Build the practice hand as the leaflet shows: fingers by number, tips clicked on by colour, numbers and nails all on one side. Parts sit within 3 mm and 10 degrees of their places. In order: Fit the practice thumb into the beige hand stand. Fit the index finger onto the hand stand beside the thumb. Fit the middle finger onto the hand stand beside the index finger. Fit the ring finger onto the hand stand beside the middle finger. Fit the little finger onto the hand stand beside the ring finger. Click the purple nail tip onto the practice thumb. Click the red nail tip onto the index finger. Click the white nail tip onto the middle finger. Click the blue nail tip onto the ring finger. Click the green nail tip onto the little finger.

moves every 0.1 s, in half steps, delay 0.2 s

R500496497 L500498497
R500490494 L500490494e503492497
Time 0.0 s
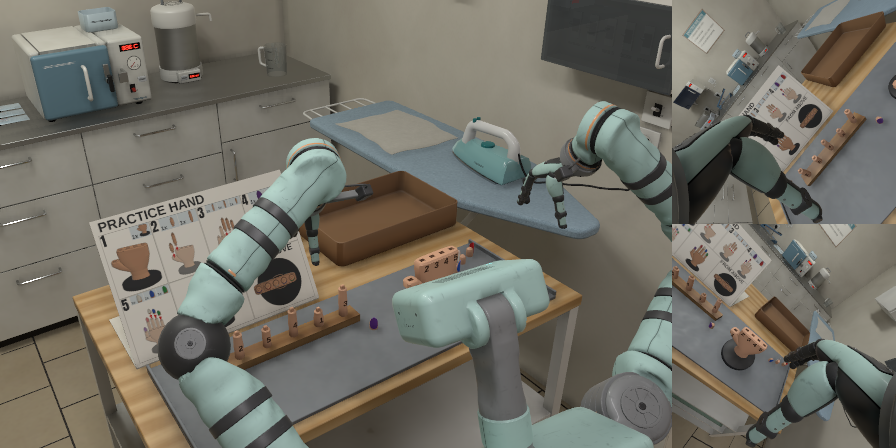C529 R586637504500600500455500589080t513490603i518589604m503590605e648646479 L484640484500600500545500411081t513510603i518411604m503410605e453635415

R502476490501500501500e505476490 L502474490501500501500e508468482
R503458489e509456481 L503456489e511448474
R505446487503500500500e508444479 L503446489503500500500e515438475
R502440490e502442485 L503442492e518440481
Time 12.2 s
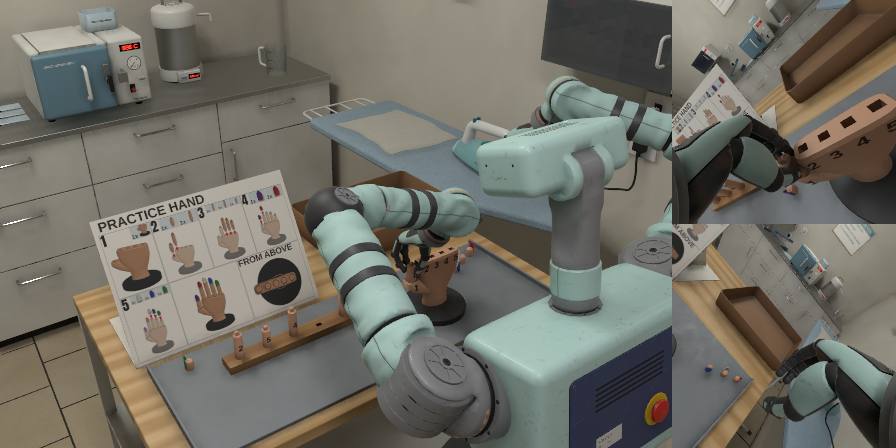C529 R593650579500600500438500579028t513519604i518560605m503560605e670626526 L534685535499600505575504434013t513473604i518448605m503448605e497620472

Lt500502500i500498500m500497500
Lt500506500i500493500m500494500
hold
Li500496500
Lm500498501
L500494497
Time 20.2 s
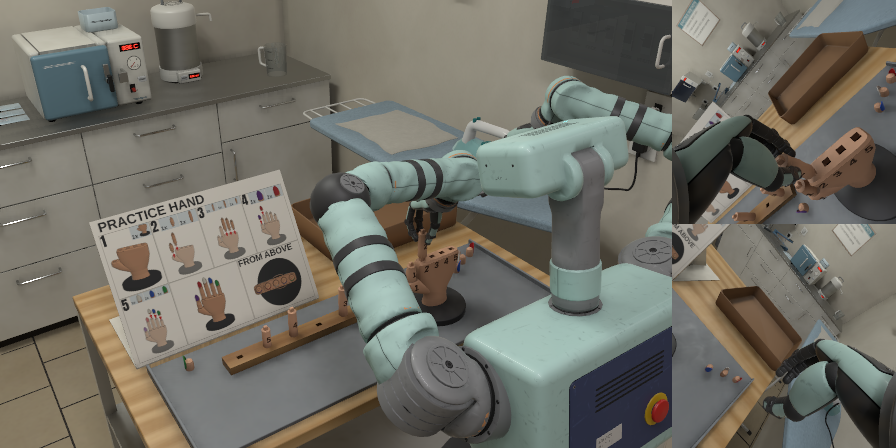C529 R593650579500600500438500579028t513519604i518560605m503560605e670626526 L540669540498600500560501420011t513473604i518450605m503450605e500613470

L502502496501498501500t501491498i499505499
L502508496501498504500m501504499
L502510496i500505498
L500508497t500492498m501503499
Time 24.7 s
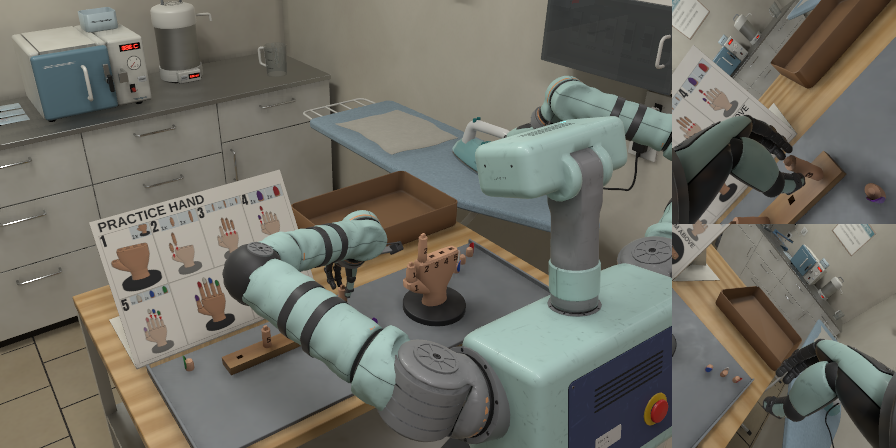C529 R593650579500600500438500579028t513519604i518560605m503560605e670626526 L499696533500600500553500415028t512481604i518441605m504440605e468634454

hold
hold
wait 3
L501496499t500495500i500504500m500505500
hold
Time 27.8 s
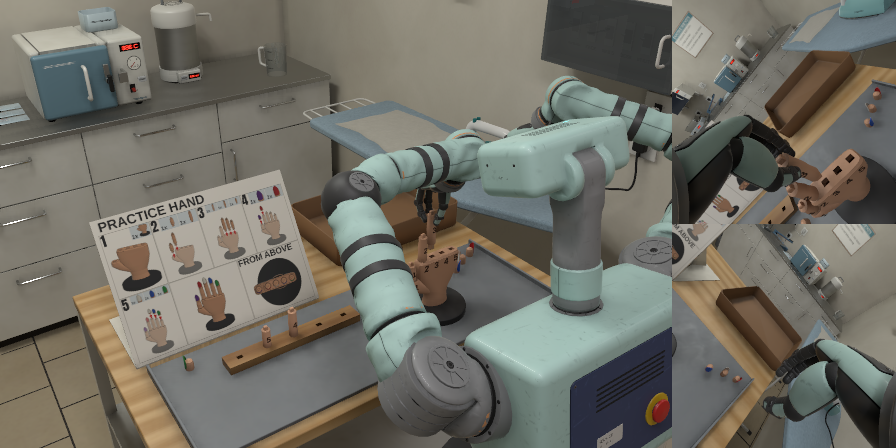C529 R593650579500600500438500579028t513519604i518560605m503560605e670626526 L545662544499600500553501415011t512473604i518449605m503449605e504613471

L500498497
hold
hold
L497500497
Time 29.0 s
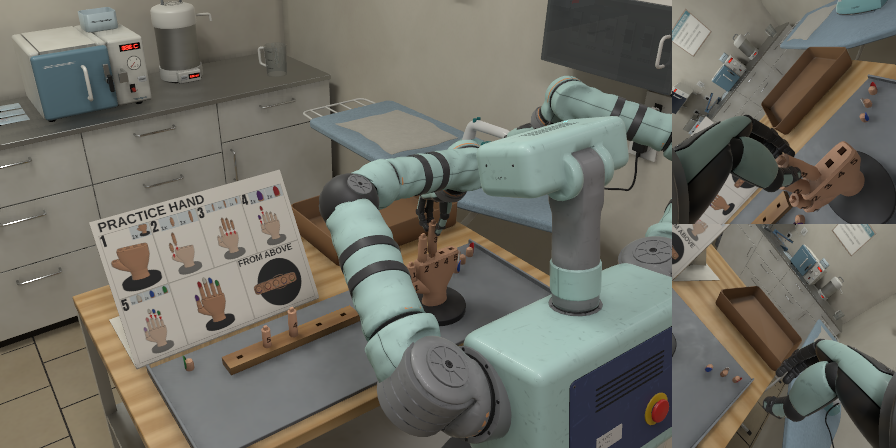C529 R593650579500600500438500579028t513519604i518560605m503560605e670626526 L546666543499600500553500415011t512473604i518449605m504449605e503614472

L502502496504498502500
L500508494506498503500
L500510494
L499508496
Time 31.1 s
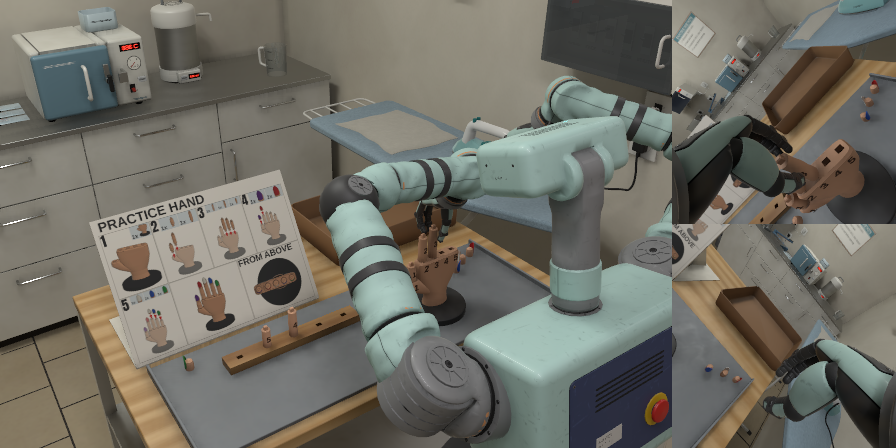C529 R593650579500600500438500579028t513519604i518560605m503560605e670626526 L546669543498600502554503416027t513481604i518441605m504441606e503615472

L479450489
L457452480
L426478470
L401506464
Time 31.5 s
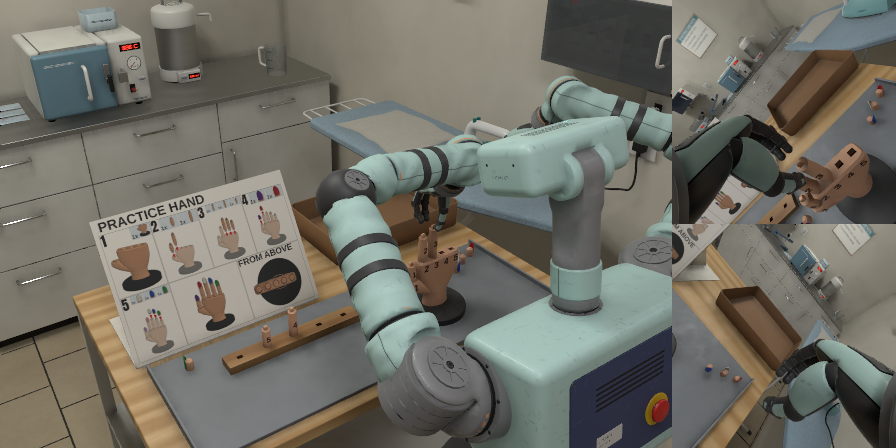C529 R593650579500600500438500579028t513519604i518560605m503560605e670626526 L543661542498600502554503416028t513481604i518441605m504441606e502612470

L391524459499500499500
L391532459
L395536461497500500500
L400540459497500500500
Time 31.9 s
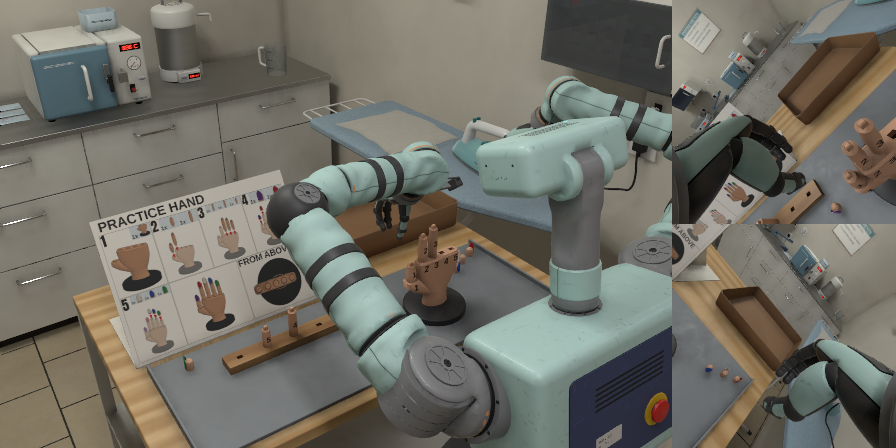C529 R593650579500600500438500579028t513519604i518560605m503560605e670626526 L521663534499600502553503416028t513481604i518441605m504441606e485612460

L401544461
L400546462499500499500
L400548462
L404552464
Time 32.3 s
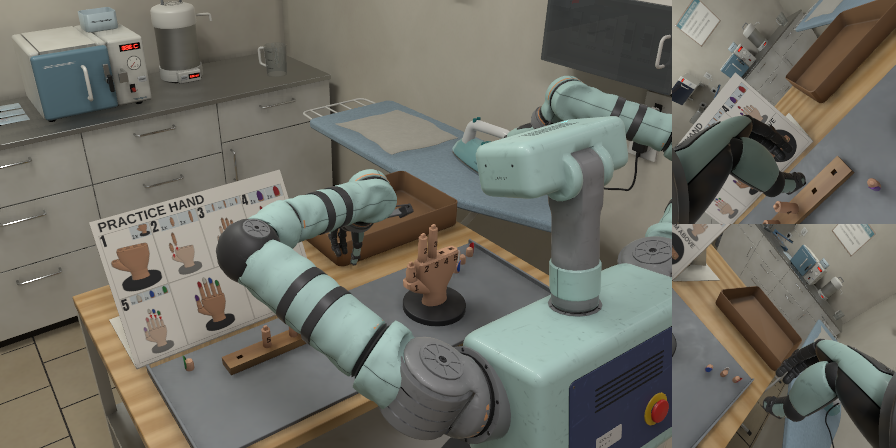C529 R593650579500600500438500579028t513519604i518560605m503560605e670626526 L499673526499600502553502415028t513481604i518441605m504441606e468620447

L411558465497500500500
L423562470
L451564480
L478562488
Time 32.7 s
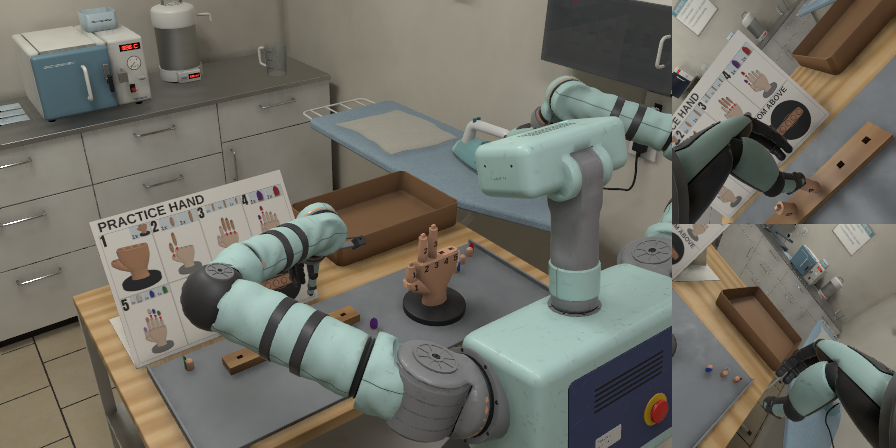C529 R593650579500600500438500579028t513519604i518560605m503560605e670626526 L479685519500600500553500415028t513481604i518441605m504441606e457629434

L493550495
L499534499
L500516497
L502504496
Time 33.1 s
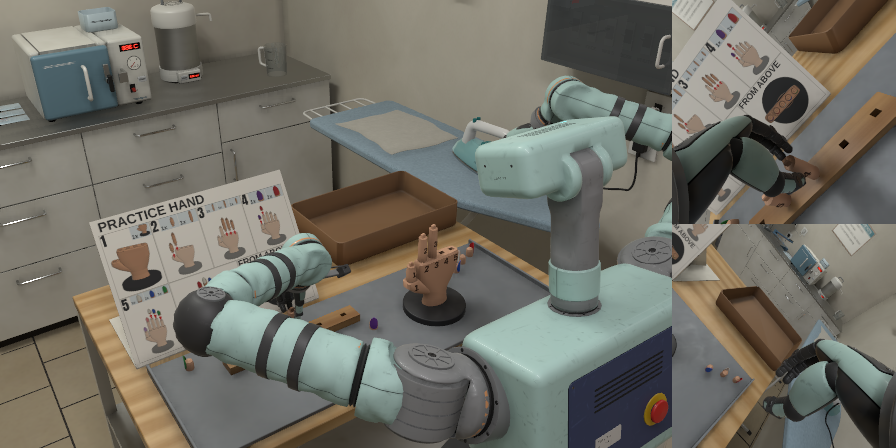C529 R593650579500600500438500579028t513519604i518560605m503560605e670626526 L474698517500600500553500415028t513481604i518441605m504441606e454637430

hold
hold
L501496499t500497500i500502500m500503500
L501496501t500495500i500504500m500506500
Lt500495500i500504500
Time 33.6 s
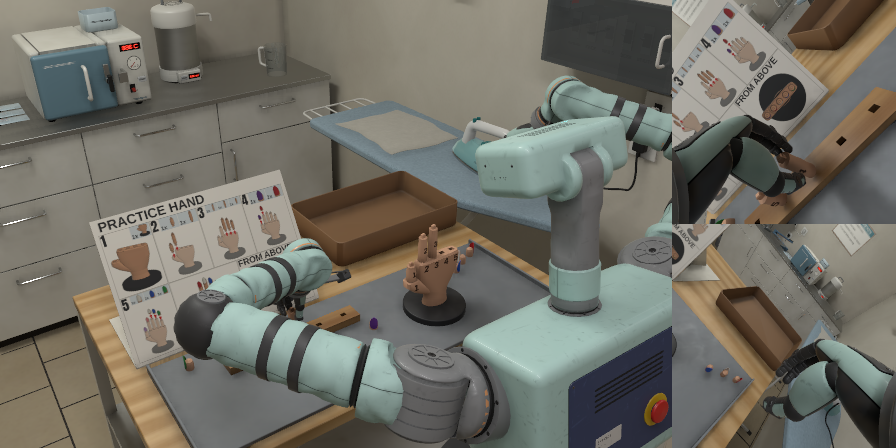C529 R593650579500600500438500579028t513519604i518560605m503560605e670626526 L474700517500600500553500415028t513481604i518441605m504441606e454638431

Lt500495500i500504500m500506500
Lt500496500i500504500
Lt500496500i500504500
Lt500498500i500501500
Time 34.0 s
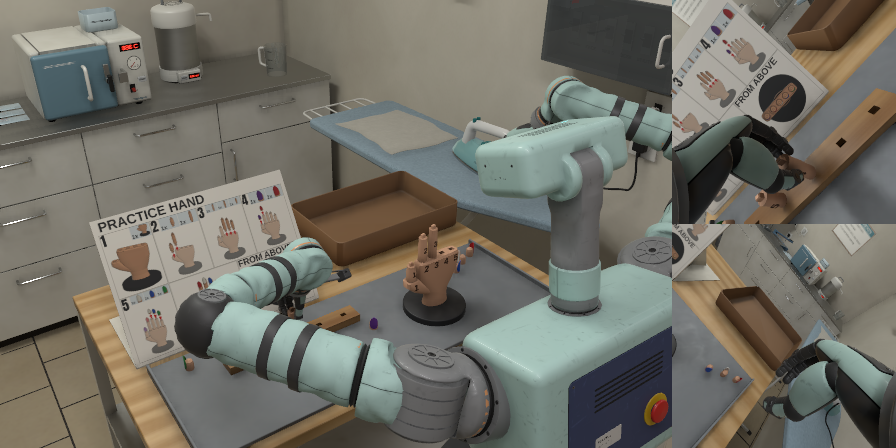C529 R593650579500600500438500579028t513519604i518560605m503560605e670626526 L474700517500600500553500415018t513476604i518445605m504447606e454638431

L500494497t500494498i500503499m500503498
L500480497t501489496i499506498m500505498
L501464501t501488496i499507498
L506452524t500488496i499508498m500506498
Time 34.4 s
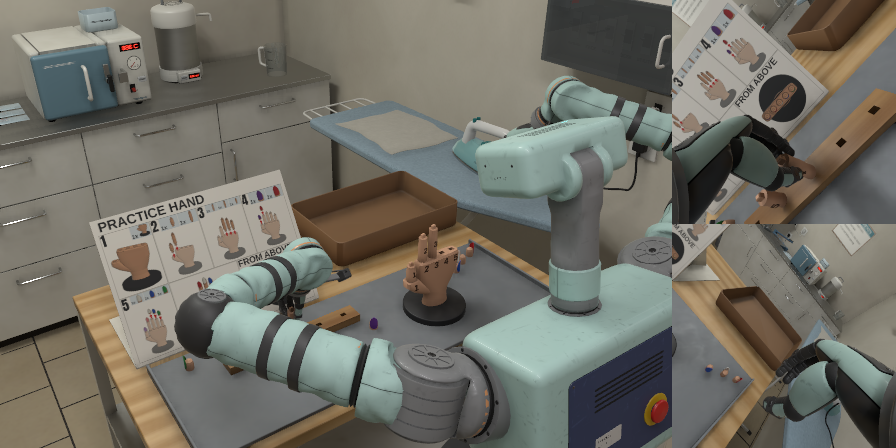C529 R593650579500600500438500579028t513519604i518560605m503560605e670626526 L474699517500600500553500415013t513474605i518447605m504448606e454638431

L517446550
L542442562t500493498i500505498m500505498
L565440565e544470574
L583440560t500493498e552464574
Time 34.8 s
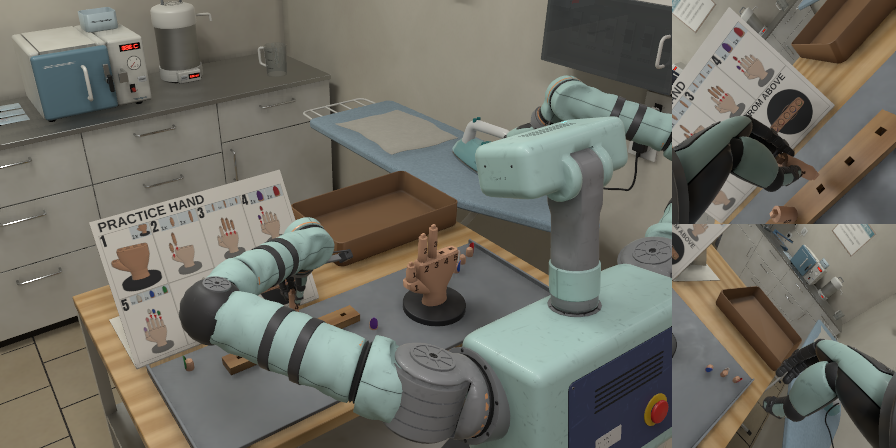C529 R593650579500600500439500579028t513519604i518560605m503560605e670626526 L475690523500600500553500415011t513472604i517449605m503449605e457634435

L590442553i500504499m501504499
L596448547
L599450542t500490497i500505498m501504498
L600452538t500489497i500506498m500505498
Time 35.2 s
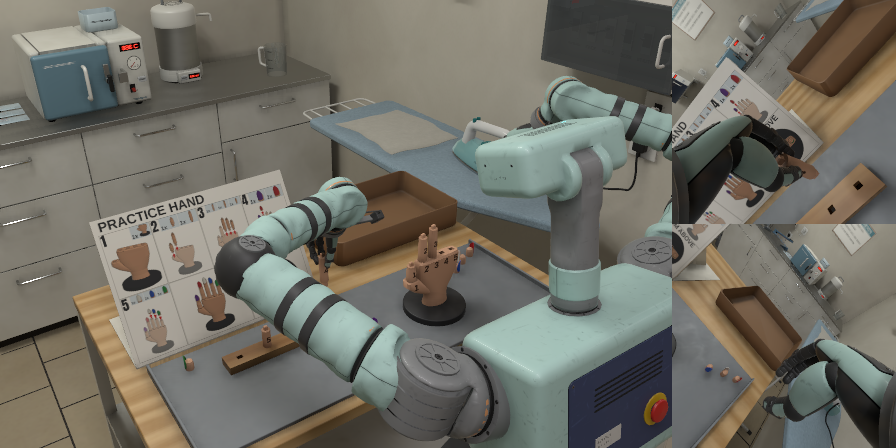C529 R593651579500600500439500579028t513519604i518560605m503560605e670626526 L492678537500600499553500415011t513473604i518449605m503449605e468627451

L603456535i500507498
L606460529t500488496
L608462522i499506498
L610468515m501506497
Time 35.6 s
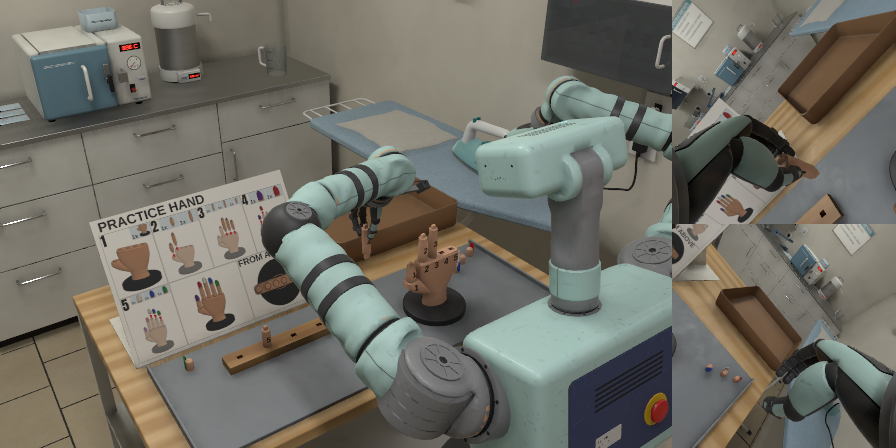C529 R593650579500600500439500579028t513519604i518560605m503560605e670626526 L515668547500600499553499415011t513472604i518449605m503449605e484621465

L607476507
L594488492
L576498479
L548510475
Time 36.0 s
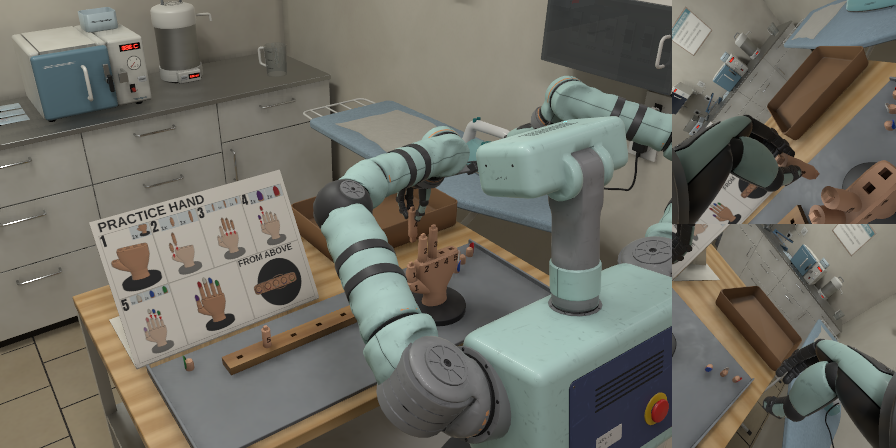C529 R593650579500600500439500579028t513519604i518560605m503560605e670626526 L539662551500600499553500415010t513472604i518449605m503449605e503617473

L524516475t500491497i500505498m500505498
L509510483t499493498i500503499
L502502493
hold
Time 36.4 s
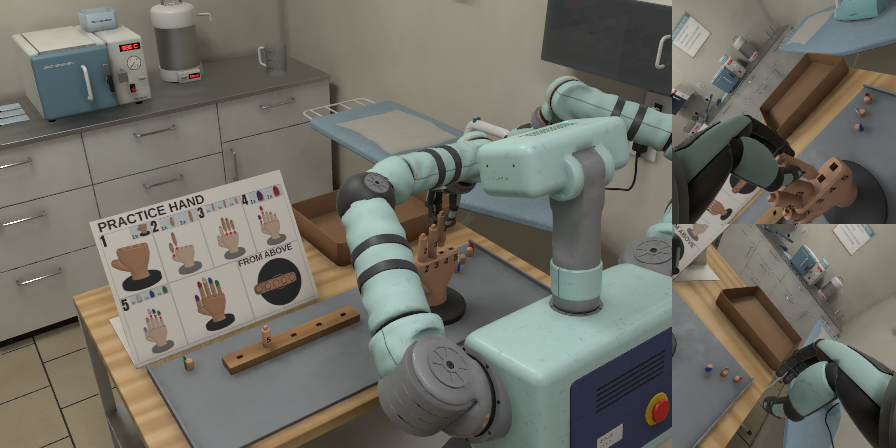C529 R593650579500600500438500579028t513519604i518560605m503560605e670626526 L551664547500600500553500415011t513472604i518449605m503449605e509615474

hold
L500502497
L499506499501500501500
L499506499
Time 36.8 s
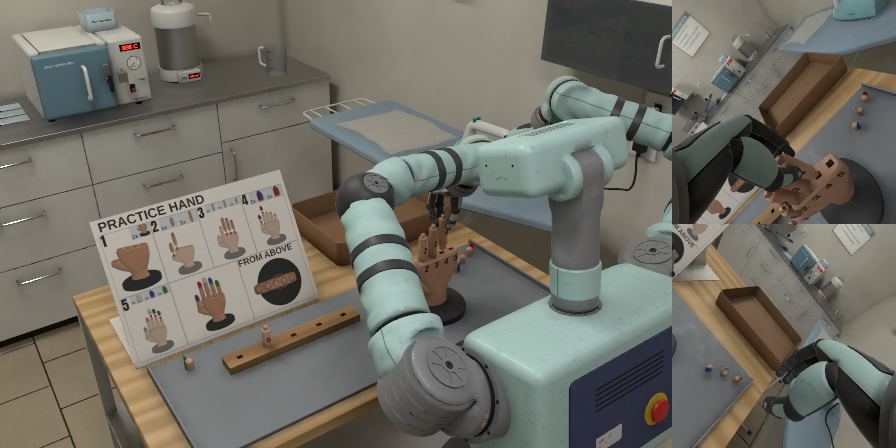C529 R593650579500600500438500579028t513519604i518560605m503560605e670626526 L551665547500600500553500415011t513473604i518449605m503449605e509615474

L499506496
L499506496
L499504496t500491497i499504499
hold
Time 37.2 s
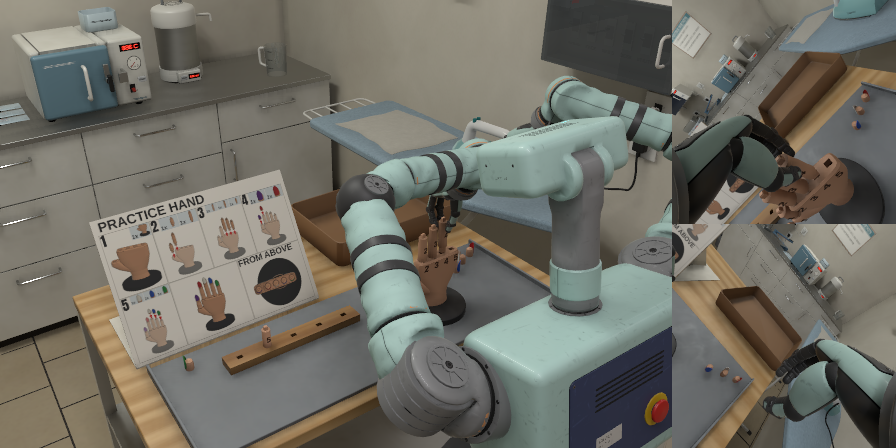C529 R593650579500600500438500579028t513519604i518560605m503560605e670626526 L551667547499600500553501415011t513473604i518449605m503449605e509616475

L500498497
hold
hold
L500502494501502501500
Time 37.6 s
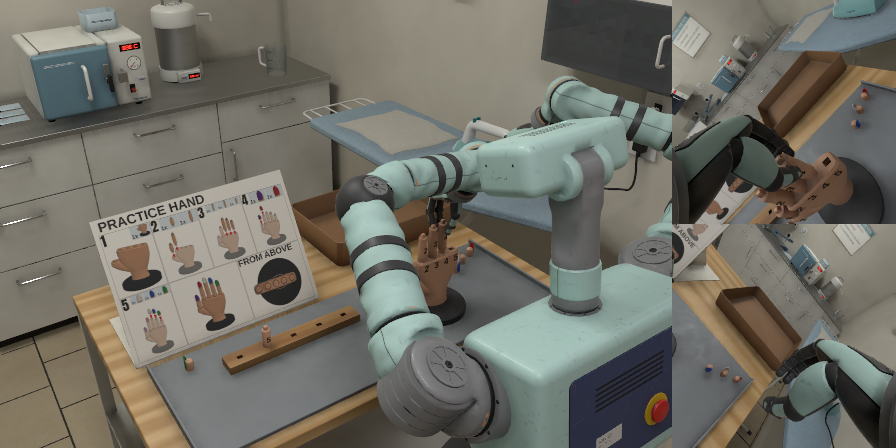C529 R593650579500600500438500579028t513519604i518560605m503560605e670626526 L551668547499600500553501415011t513473604i517449605m503449605e509617475

L502508496503504503500
L502510496
L500508497
hold
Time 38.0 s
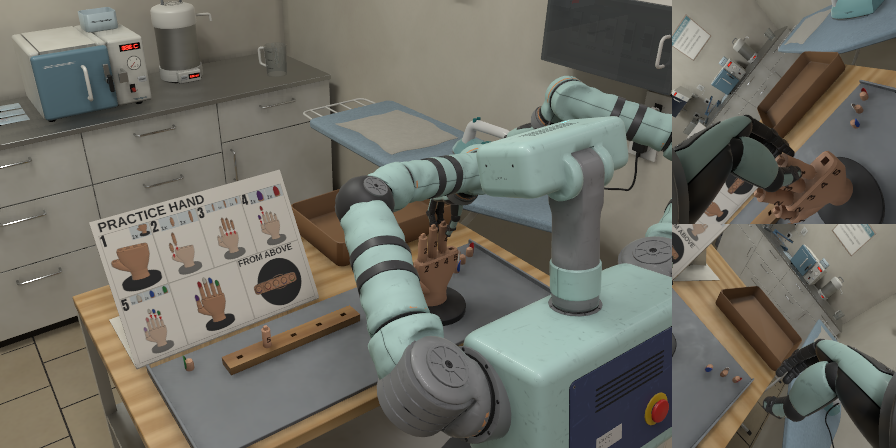C529 R593650579500600500438500579028t513519604i518560605m503560605e670626526 L551669547498600501552502414011t513473604i517449605m503449605e509617475

L499498496
Lt500490497i500506498
hold
Lt500492498i500504499m501504499
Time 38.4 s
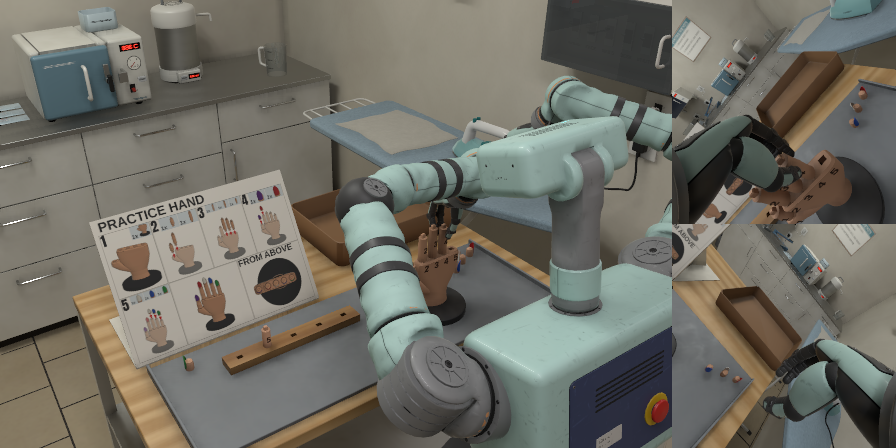C529 R593650579500600500438500579028t513519604i518560605m503560605e670626526 L552670547498600502551502414011t513473604i517449605m503449605e509618475

Lt500497500i500501500m500501500
Lt500501500i500499500m500499500
Lt500501500i500498500m500499500
Lt500502500i500498500m500498500
Lt500502500i499497500m500498500
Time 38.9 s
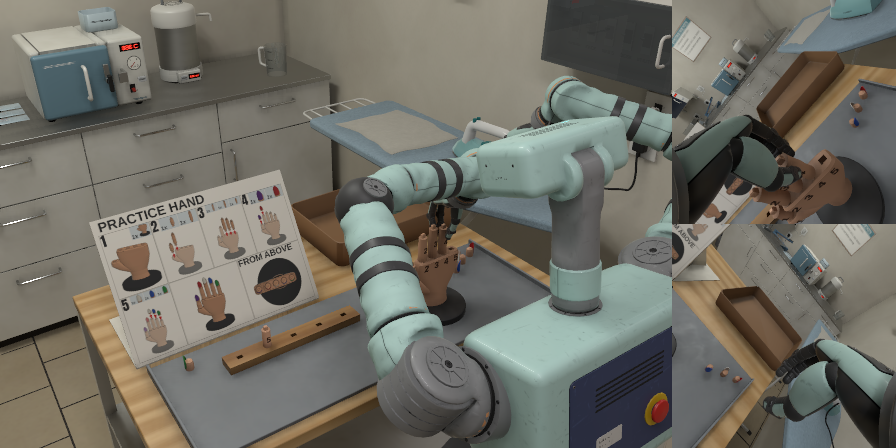C529 R593650579500600500438500579028t513519604i518560605m503560605e670626526 L551670546498600502552502414013t513474604i518448605m503448606e509618475

Lt500506500i500494500m500493499
hold
Lm500495500
hold
L500494497t500501500
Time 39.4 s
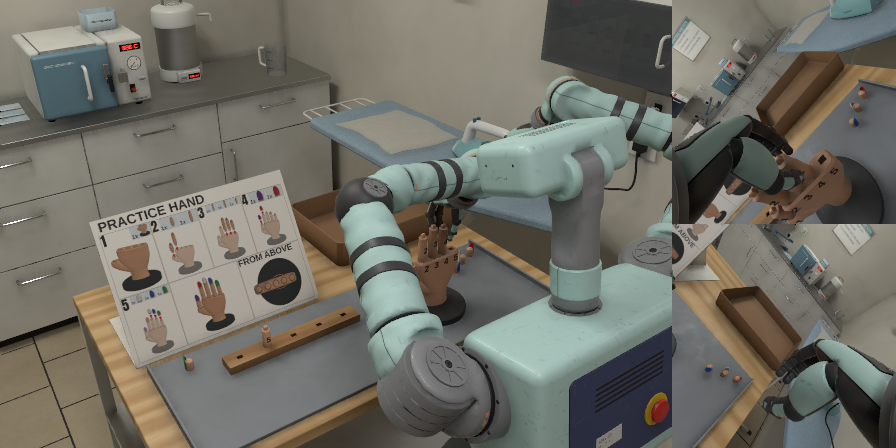C529 R593650579500600500438500579028t513519604i518560605m503560605e670626526 L552671547498600501551502414023t513478604i518443605m503443605e509618475

L500478497
L496460496
L485442490
L468436483
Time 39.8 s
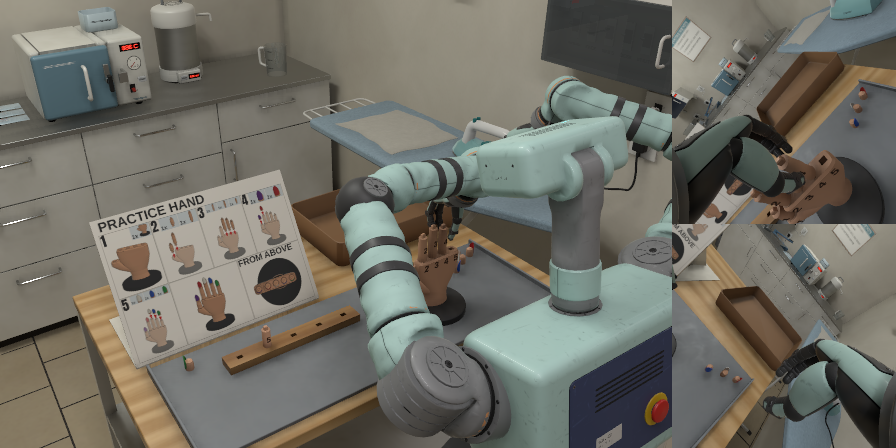C529 R593650579500600500438500579028t513519604i518560605m503560605e670626526 L552669547498600501551502414027t513480604i518441605m503440605e509617475

L435456471
L407484458
L394506454
L393520455
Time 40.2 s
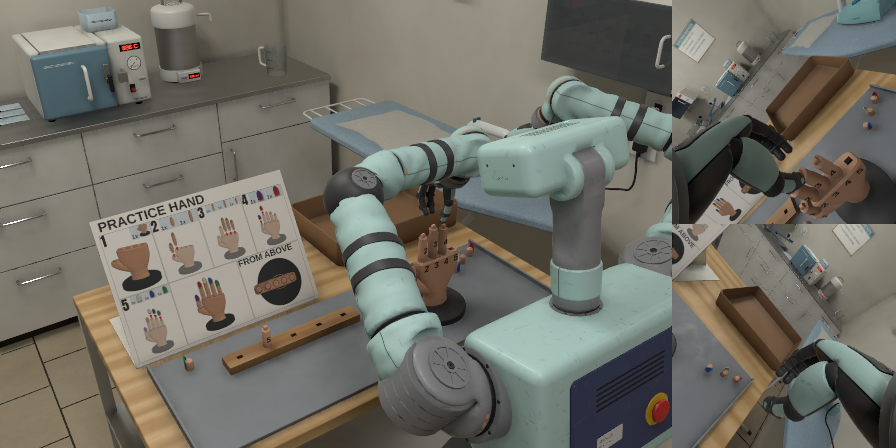C529 R593650579500600500438500579028t513519604i518560605m503560605e670626526 L544658543498600502551503414027t513480604i518441605m503440605e502611470

L396528455497498500500
L398532455
L400536457
L400540457499500499500
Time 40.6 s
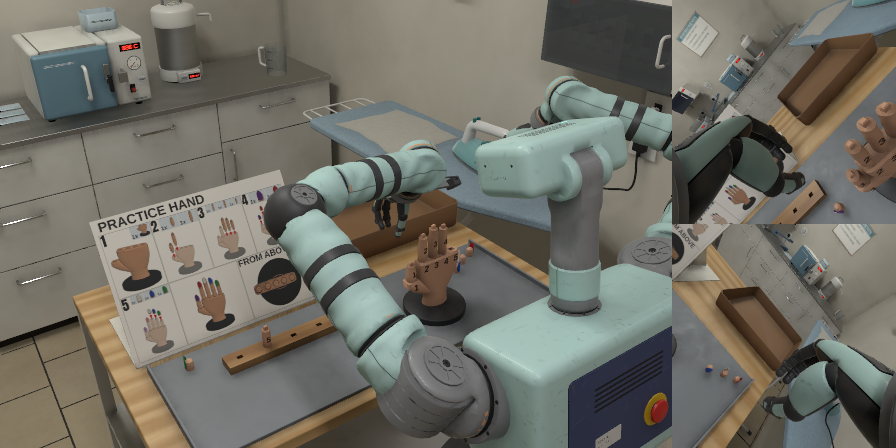C529 R593650579500600500438500579028t513519604i518560605m503560605e670626526 L521662534498600502552503414027t513480604i518441605m503440605e482613458

L398542455
L400544457
L403546457497498500500
L405548457
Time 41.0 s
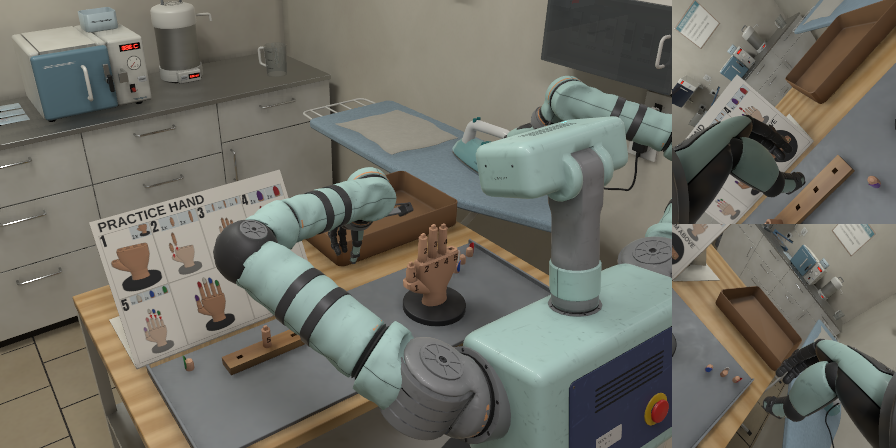C529 R593650579500600500438500579028t513519604i518560605m503560605e670626526 L499671525499600502552502414027t513480604i518441605m503440605e465621444

L407550458
L408554460499500499500
L415558464
L426560467
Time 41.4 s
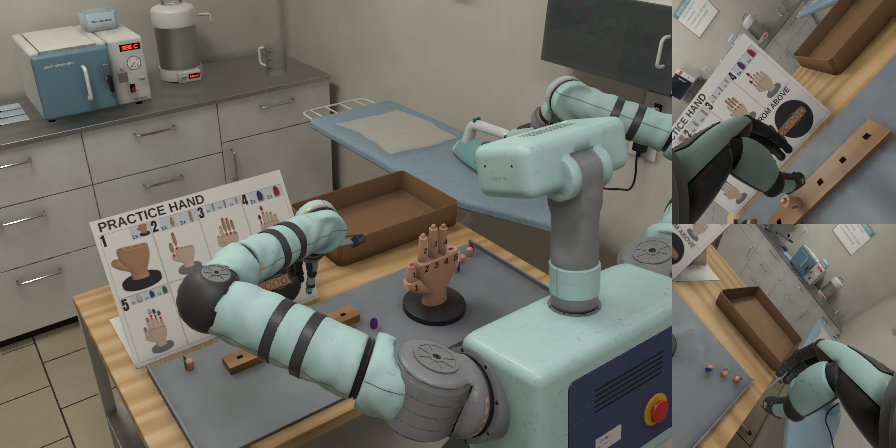C529 R593650579500600500438500579028t513519604i518560605m503560605e670626526 L478682516499600500552501415027t513480604i518441605m503440605e456629429

L453562478
L478560488
L493548495
L500534497
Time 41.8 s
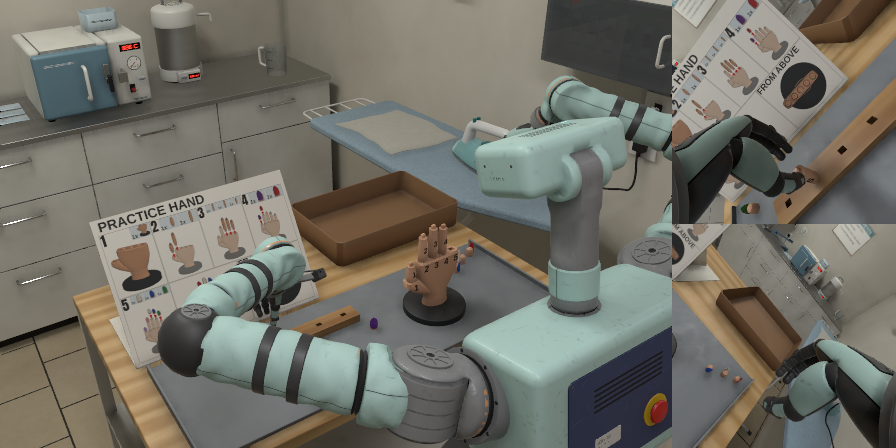C529 R593650579500600500438500579028t513519604i518560605m503560605e670626526 L462696509500600500552500415027t513480604i518441605m503440605e452637419

L501518499
hold
hold
hold
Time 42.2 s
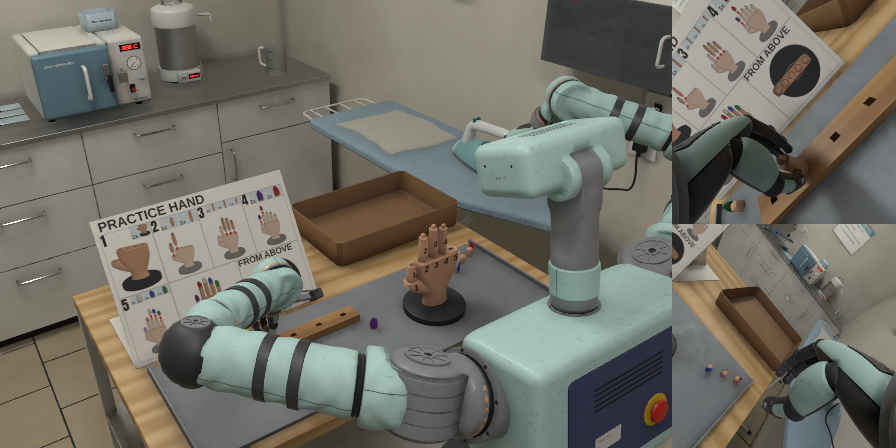C529 R593650579500600500438500579028t513519604i518560605m503560605e670626526 L461705509500600500552500415027t513480604i518441605m503440605e451641420

L502496496t500496500i500504500m500505499
L502494496i500509501m500505500
Lt500496500i500504500m500505500
L500496497t500496500i500505500m500505500
Li500503500m500505500
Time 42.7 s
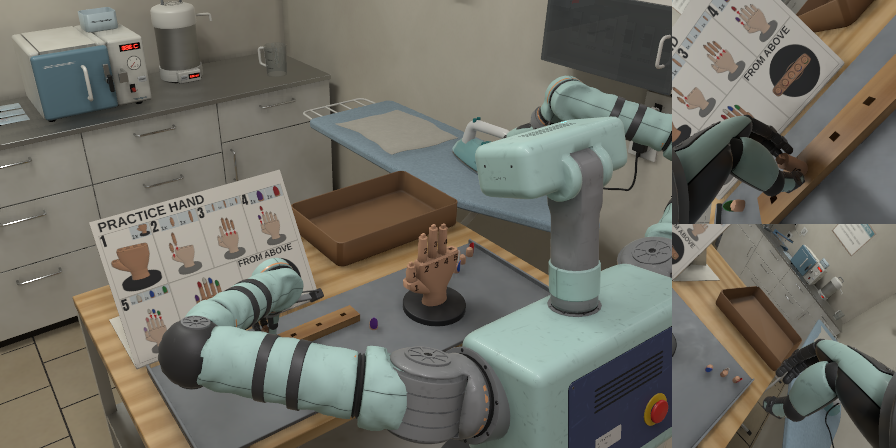C529 R593650579500600500438500579028t513519604i518560605m503560605e670626526 L461704509500600500552500415022t513478604i518444605m503444605e451641419

Lt500497500
Lt500500501i500501500m501500500
L500494497t500496499i500503499m500500499
L500480497t501492498i500505498m500502499e501488501
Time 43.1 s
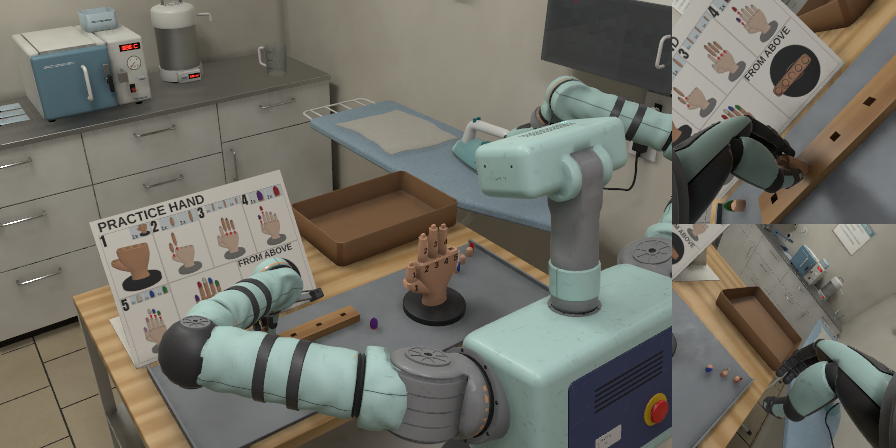C529 R593650579500600500438500579028t513519604i518560605m503560605e670626526 L461704509500600500552500415014t513475604i518448606m503449605e451641419

L501462501t501491497i499506498e504476504
L504442516t501491497i499507498m500504499
L507426531
L522416545
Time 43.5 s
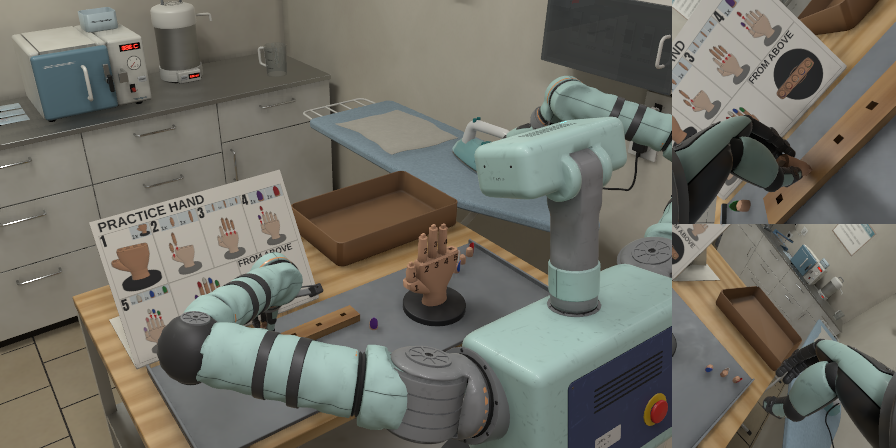C529 R593650579500600500438500579028t513519604i518560605m503560605e670626526 L461700509500600500552500415012t513474604i518449605m503449605e452638419

L539410554t501491498
L556412554
L569416554
L577424551t500490497i500507497
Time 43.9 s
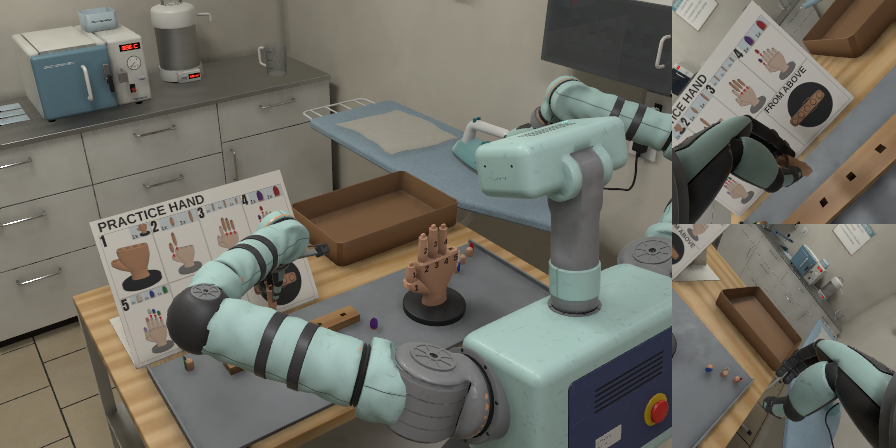C529 R593650579500600500439500579028t513519604i518560605m503560605e670626526 L466683519500600500552500415011t513473604i517450605m503450605e455631427

L583430548
L589434549m501504499
L592440546t501489496i499508497
L596446545503500500500t502488496m500505498
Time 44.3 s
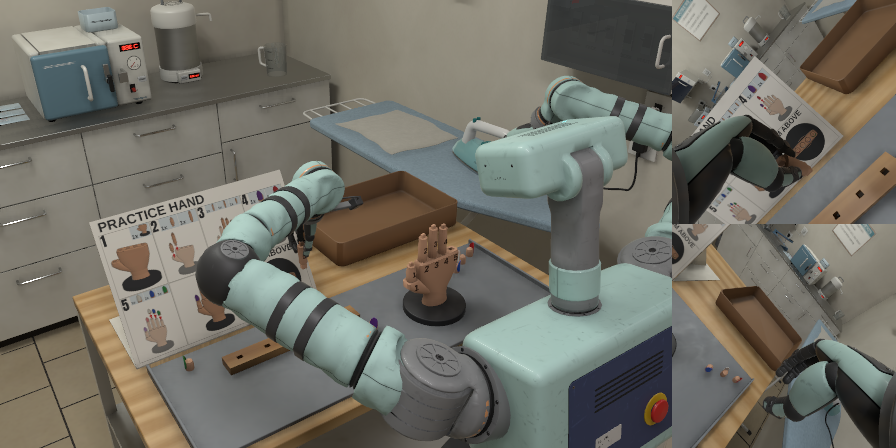C529 R593650579500600500439500579028t513519604i518560605m503560605e670626526 L482667531500600500552500415011t512473604i518450605m503450605e463623442

L599450542t502487496m500505498
L602456539
L605464537
L606472535
